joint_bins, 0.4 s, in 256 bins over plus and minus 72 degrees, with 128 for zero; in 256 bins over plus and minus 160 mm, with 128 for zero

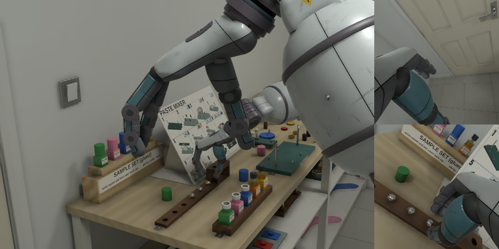R joints 76 83 -55 116 46 -65 66, 669 -509 63, 3 -1 -100, 91 -41 3, 31, tips 22 32 153, 34 84 154, 9 84 155. L joints 117 55 -35 99 70 -112 29, 699 398 518, 0 0 -100, -100 0 0, 119, tips 21 14 152, 30 -130 154, 6 -130 154. Torso joints 397. Base. Camera 681 991 733, 4 -95 -31, -100 -3 -3

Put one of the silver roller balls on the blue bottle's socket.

125 127 127 127 124 131 131 59 128 131 128 128 126 128 128 125 128 128 128 128 128 128 128 128 255 128 128 128 128 128 128 128 128 128 128 128 128 128
